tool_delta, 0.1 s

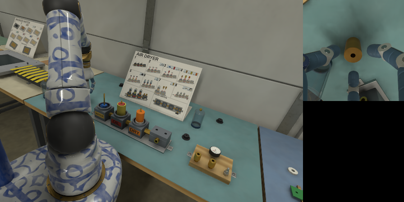R -300 447 814, 0 100 0, 100 0 2, 46, tips 0 -30 147, 27 15 147, -27 16 147. Base. Camera 510, 6 48 87, 99 -13 0

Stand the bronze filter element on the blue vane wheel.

R500500518500500500501t500500500i500500500m500500500 B500500500
